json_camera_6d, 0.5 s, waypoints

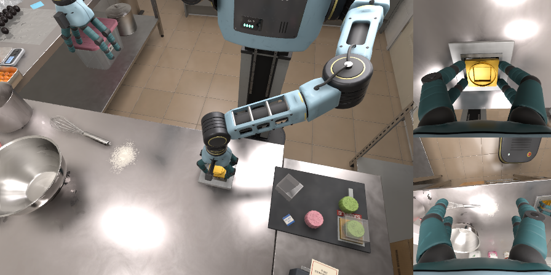R -323 -258 665, 7 52 85, 95 24 -23, 112, tips 19 -66 131, 19 66 131, -19 66 131, -19 -66 131. L 36 98 752, 6 53 85, -96 -21 20, 54, tips 19 35 131, 19 -36 131, -19 -34 131, -19 36 131. Base. Camera 1574, -7 -53 -85
{"right": {"position": [-0.323, -0.258, 0.665], "rotation": [0.318, -0.818, 0.478, 0.945, 0.236, -0.226], "gripper": 0.112, "thumb": [0.019, -0.066, 0.131], "index": [0.019, 0.066, 0.131], "middle": [-0.019, 0.066, 0.131], "ring": [-0.019, -0.066, 0.131]}, "left": {"position": [0.036, 0.098, 0.752], "rotation": [-0.283, 0.825, -0.489, -0.957, -0.209, 0.202], "gripper": 0.054, "thumb": [0.019, 0.035, 0.131], "index": [0.019, -0.036, 0.131], "middle": [-0.019, -0.034, 0.131], "ring": [-0.019, 0.036, 0.131]}, "base": [0.000, 0.000, 0.000]}

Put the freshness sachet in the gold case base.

{"right": {"position": [-0.323, -0.258, 0.665], "rotation": [0.319, -0.818, 0.480, 0.945, 0.236, -0.225], "gripper": 0.112, "thumb": [0.019, -0.066, 0.131], "index": [0.019, 0.066, 0.131], "middle": [-0.019, 0.066, 0.131], "ring": [-0.019, -0.066, 0.131]}, "left": {"position": [0.056, 0.094, 0.707], "rotation": [-0.376, 0.798, -0.472, -0.924, -0.285, 0.255], "gripper": 0.033, "thumb": [0.019, 0.024, 0.131], "index": [0.019, -0.026, 0.131], "middle": [-0.019, -0.025, 0.131], "ring": [-0.019, 0.026, 0.131]}, "base": [0.000, 0.000, 0.000]}
